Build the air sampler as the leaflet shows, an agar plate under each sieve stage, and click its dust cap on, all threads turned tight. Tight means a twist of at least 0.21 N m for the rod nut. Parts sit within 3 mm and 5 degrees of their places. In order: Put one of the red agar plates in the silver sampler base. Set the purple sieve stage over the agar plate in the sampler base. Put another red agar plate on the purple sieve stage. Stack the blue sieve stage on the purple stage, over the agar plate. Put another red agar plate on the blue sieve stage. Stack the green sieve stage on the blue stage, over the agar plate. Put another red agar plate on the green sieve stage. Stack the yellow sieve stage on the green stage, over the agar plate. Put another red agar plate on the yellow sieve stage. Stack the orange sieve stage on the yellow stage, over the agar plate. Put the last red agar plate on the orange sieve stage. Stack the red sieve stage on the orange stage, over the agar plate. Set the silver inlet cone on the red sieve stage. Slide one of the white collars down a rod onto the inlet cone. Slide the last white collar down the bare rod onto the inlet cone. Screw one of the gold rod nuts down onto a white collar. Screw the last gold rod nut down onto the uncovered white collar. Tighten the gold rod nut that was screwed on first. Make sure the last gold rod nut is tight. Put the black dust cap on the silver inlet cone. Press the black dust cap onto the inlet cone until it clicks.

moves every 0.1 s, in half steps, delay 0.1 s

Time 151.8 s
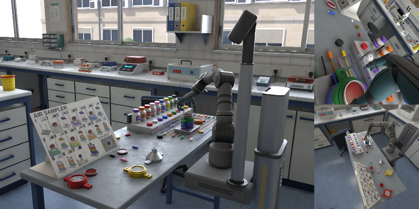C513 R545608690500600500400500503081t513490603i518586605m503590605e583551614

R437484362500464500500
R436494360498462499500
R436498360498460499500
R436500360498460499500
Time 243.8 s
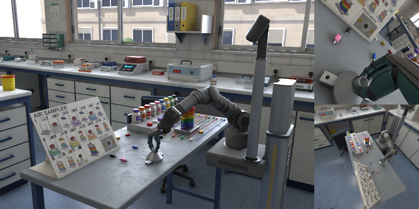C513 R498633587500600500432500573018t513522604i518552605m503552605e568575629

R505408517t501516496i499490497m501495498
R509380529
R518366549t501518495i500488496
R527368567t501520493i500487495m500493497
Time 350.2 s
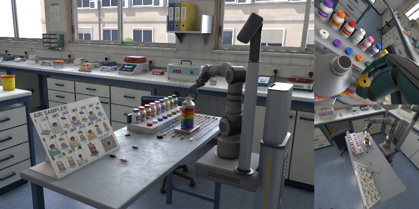C513 R556599711500600499448501585021t511523604i518557605m503556605e598548617

R497500501501624498500
R499500502501626498500
R499500504501630498500
R499498504501632498500
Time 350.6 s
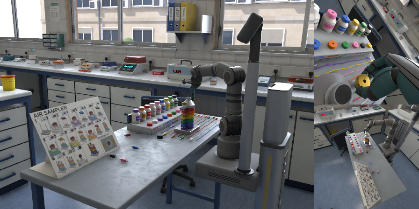C513 R556599711499600499513501599021t511523604i518557605m503556605e595548616

R499498504501636498500
R501498503501636498500t505517495i499486496
R501500503501636498500
R501500503499630497500
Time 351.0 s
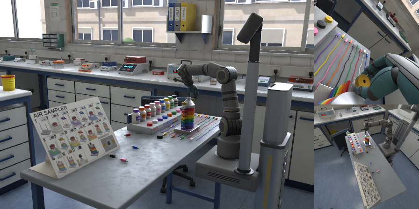C513 R556599711498600500582501557022t512522604i517557605m504556605e590549632

R499500502499592496500
R499500502499548497500
hold
R499498502498504499500
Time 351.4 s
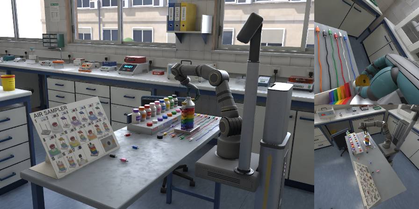C513 R556599711499600501600501509022t512522604i517557605m503556605e582556647

hold
hold
Rt504515496i500489497m500496499
R499496502500492500500t501506499i500496499m500498500
R499494502500454500500t500499500i500501500m500501500
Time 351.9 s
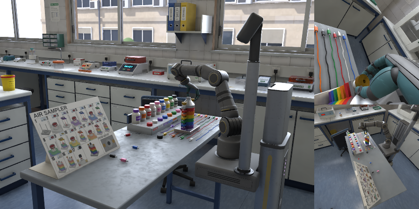C513 R556599711500600500600500509022t512522604i517557605m503556605e582556647

R499492502500408500500t500499500
R500492500498378499500t500498500i500501500m500502500
R498494499498368499500t500498500i500502500m500502500
R498498499500366500500t500495500i500505500m500505500
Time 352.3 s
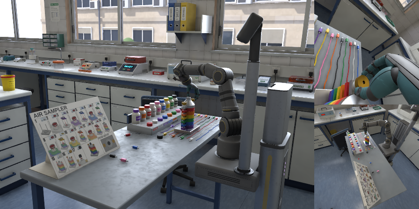C513 R556598711499600500586501551026t512520605i517558606m503558605e587551637

R500500500500366500500t500495500
R501500498502368501500t500497500m500503500
R500498500502370501500
R500496500502374501500m500501500
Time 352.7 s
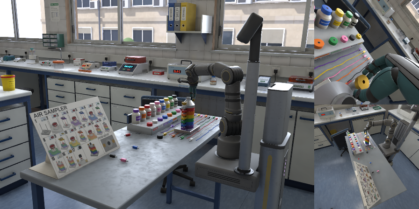C513 R556598711500600499509501600035t512515605i517563606m503563606e595548616

R501496503502376501500
R501498503499374502500
R501500503499370502500
R499500502501366503500
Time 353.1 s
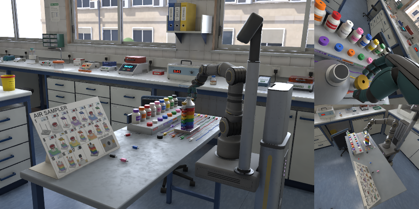C513 R556598710501600499437501577036t512515605i517563606m503563606e597548620

R497498501501364503500
R499498502501364503500
R499500502500364500500
R501504503500364500500
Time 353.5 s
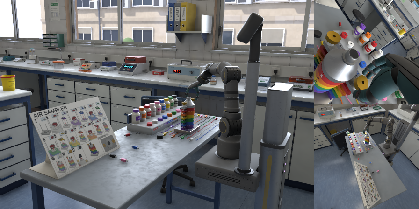C513 R556597711500600500400500505036t512515605i517563606m503564606e592551638

R501508503500366500500
R502508501497400501500
R502506501497446501500
hold
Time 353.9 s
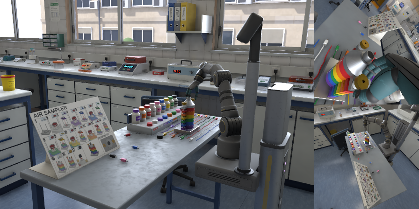C513 R557599711500600500423500436036t512515605i517563606m503564606e588559654

hold
hold
Rt500502500i500498500m500498500
Rt500506500i500494500m500494500
hold
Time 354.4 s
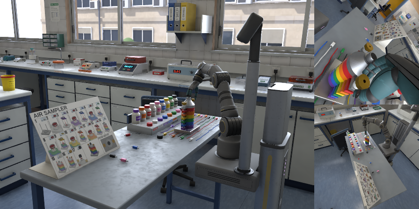C513 R557599711500600500425500434034t512516605i517562606m503562606e587559654

Rt500505500i500494500m500494500
Rt500504500m500494500
Rt500501500m500499500
Rt501508498i500493498m500498498
Rt502515496i500489497m501495498
R500500500t502520494i500486495m501493497
R498500499501532498500
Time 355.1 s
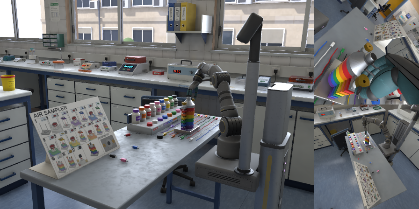C513 R557599711500600500425500434023t512521604i518557606m503557605e587559654

R496500499501578498500t502519494i499486496m500493498
R497498497501616498500i499487496
R496498499500630500500t503514497i499490498m500496499
R498500499500634500500t503516496i499490497m500496499
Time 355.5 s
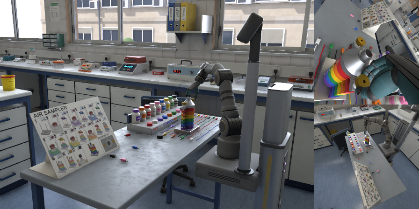C513 R557599711501600500406501467022t512521604i518556605m503555605e590554645

R498500499500634500500t504518495i499489497m500495498
R498500499502634501500t504521494i499488496m500494498
R497500501502634501500i499487496
R497500501502630501500e511498428
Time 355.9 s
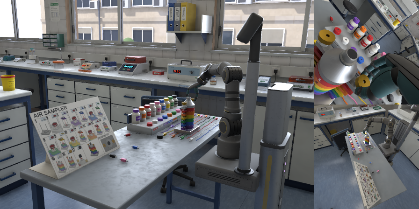C513 R556599711501600499418501557022t512521605i518556606m503556605e597548621

R497500501502626501500
R497500501501624498500
R497500501501626498500
R497500501501628498500
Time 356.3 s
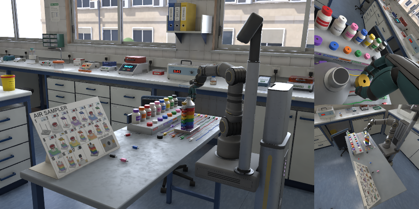C513 R556599711500600499474501596021t512522605i518556606m503556605e597548615

R499500504503632499500
R499500504501634498500
R501500504501636498500
R501500503501636498500
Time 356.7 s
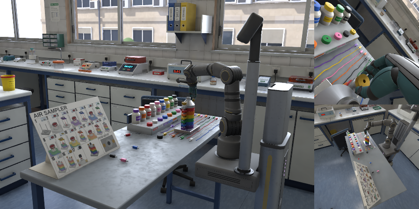C513 R556599711499600499552501586021t512522605i518556606m503556605e592548624

R501500503501636498500
R501500503499614497500
R501500503499570497500
R500500500
